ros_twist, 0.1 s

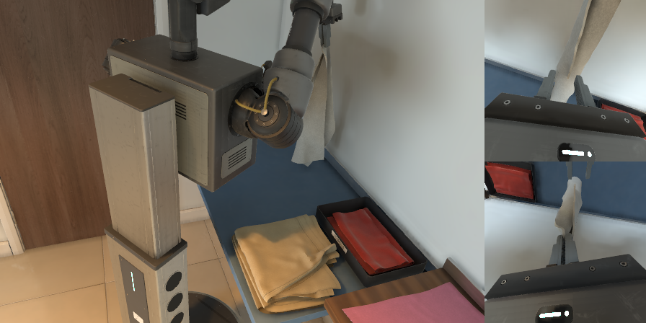R 590 -97 527, 15 -17 -97, 21 97 -14, 4. L 522 -43 343, 88 -37 -30, -39 -92 0, 37. Base. Camera -611 -678 924, 67 49 -56, 62 -78 5

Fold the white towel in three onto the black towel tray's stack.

right_twist: {linear: {x: 0.000, y: 0.000, z: 0.000}, angular: {x: 0.00, y: 0.00, z: 0.00}}
right_gripper: {position: 0.006}
left_twist: {linear: {x: 0.002, y: -0.004, z: -0.001}, angular: {x: 0.00, y: 0.00, z: 0.00}}
left_gripper: {position: 0.037}
cmd_vel: {linear: {x: 0.000, y: 0.000}, angular: {z: 0.00}}
